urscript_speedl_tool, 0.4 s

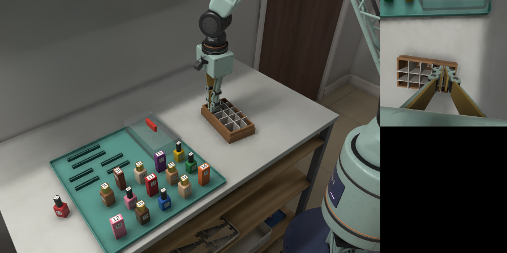R 73 767 1036, 0 100 0, -48 0 88, 4. Base. Camera 827, -1 64 77, 100 2 0

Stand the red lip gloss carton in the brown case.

speedl(in_tool([0.000, 0.000, -0.019, 0.00, 0.00, 0.00]), a=5)
rq_move(238)
set_base([0.000, 0.000, 0.000])
